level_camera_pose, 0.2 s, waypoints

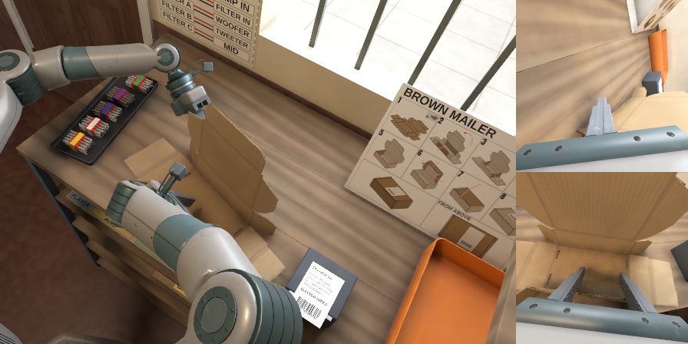R -47 842 430, 41 83 37, 67 0 -74, 81. L -27 856 629, 50 67 -55, 44 -74 -51, 0. Base. Camera 888, 8 83 55, 100 -10 0
R488711358541583537567500426081 L493714407550567445544426449000 B500500500

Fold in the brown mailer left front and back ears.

R489720357541583538567500426081 L493714407550567445545426450000
